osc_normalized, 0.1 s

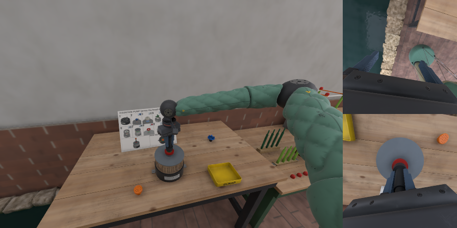R 663 -120 203, 0 0 -100, -34 94 0, 21. L 387 578 342, 0 0 -100, 0 -100 0, 110. Base. Camera 148 -16 641, 88 -19 -44, -21 -98 0

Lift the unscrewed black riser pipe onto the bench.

[0.001, 0.004, 0.067, 0.000, 0.007, -0.001, 1.00, 0.002, 0.000, -0.001, 0.000, 0.000, 0.000, -1.00, 0.000, 0.000, 0.000]
